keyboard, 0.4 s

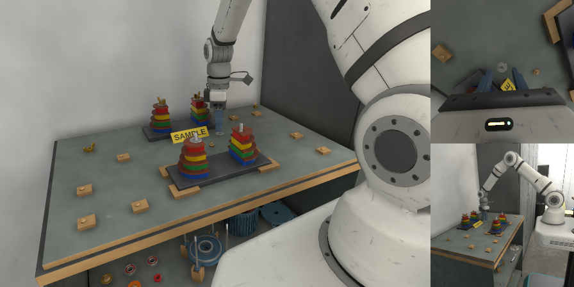R 8 325 759, 0 100 -1, -6 -1 -100, 44. Base. Camera 372, -1 46 89, 100 1 0

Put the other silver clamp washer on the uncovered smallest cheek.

> d1 f3
